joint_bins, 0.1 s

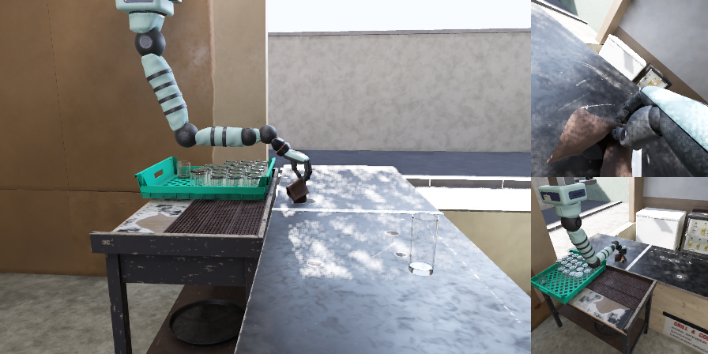R joints -3 14 83 0 -51 0, 597 41 98, 16 1 -99, 99 3 16, 0, tips 15 41 123, 21 56 124, 5 54 126, -11 50 122, -29 51 109. Torso joints 411. Base. Camera 571 -1610 479, -8 97 -22, 100 8 0

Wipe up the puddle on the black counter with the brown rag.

127 131 115 132 136 126 1 128 128 128 128 128 128 128 128 128 128 128 128 128 128 128 128 128 128 128
